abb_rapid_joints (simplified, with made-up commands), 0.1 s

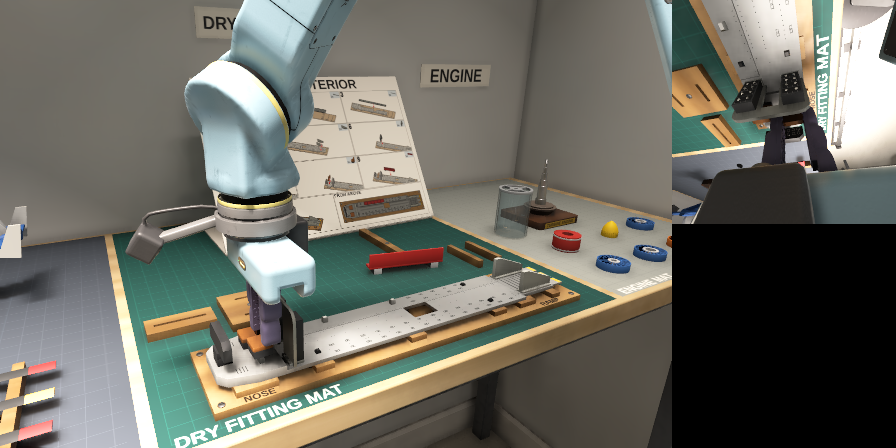R joints -23 17 7 128 -14 41 111, 387 180 62, 0 0 -100, -100 -1 0, 18. Torso joints 430. Camera 15 300 287, 84 -44 -32, -47 -88 1
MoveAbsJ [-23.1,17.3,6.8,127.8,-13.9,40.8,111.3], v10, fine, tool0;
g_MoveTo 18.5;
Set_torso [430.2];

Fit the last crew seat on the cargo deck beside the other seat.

MoveAbsJ [-23.4,18.3,6.4,128.4,-13.5,38.9,112.5], v80, fine, tool0;
g_MoveTo 0.0;
